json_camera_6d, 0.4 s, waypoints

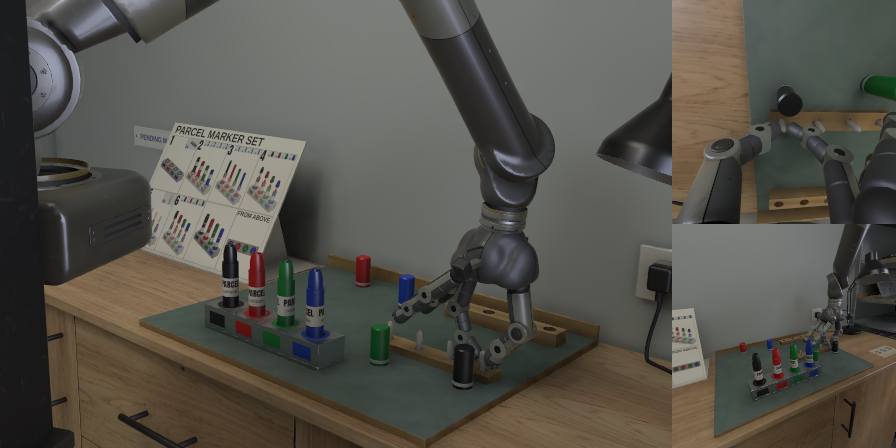R 204 171 1137, -8 95 29, -73 -26 63, 6, tips 0 -16 176, 30 125 157, 0 13 178, -30 124 157. Base. Camera 480, 2 -97 -23
{"arm": {"position": [0.204, 0.171, 1.137], "rotation": [-0.679, 0.157, -0.717, -0.729, -0.258, 0.634], "gripper": 0.006, "thumb": [0.000, -0.016, 0.176], "index": [0.030, 0.125, 0.157], "middle": [0.000, 0.013, 0.178], "ring": [-0.030, 0.124, 0.157]}, "base": [0.000, 0.000, 0.000]}

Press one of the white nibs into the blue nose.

{"arm": {"position": [0.204, 0.153, 1.134], "rotation": [-0.679, 0.157, -0.717, -0.729, -0.258, 0.634], "gripper": 0.000, "thumb": [0.000, 0.020, 0.152], "index": [0.030, 0.113, 0.166], "middle": [0.000, -0.040, 0.136], "ring": [-0.030, 0.111, 0.167]}, "base": [0.000, 0.000, 0.000]}
